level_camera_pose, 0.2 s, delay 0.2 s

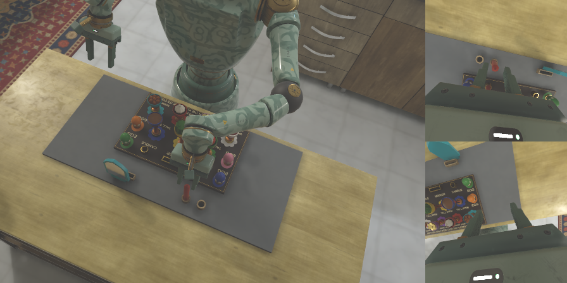R -269 842 780, -11 96 -27, -93 0 38, 60. L 16 945 422, -10 96 -25, -93 0 37, 34. Base. Camera 1096, 8 86 51, 100 -9 0
R433710445489596473407500538060 L504736356490596475407500537034 B500500500

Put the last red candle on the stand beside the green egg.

L504742356
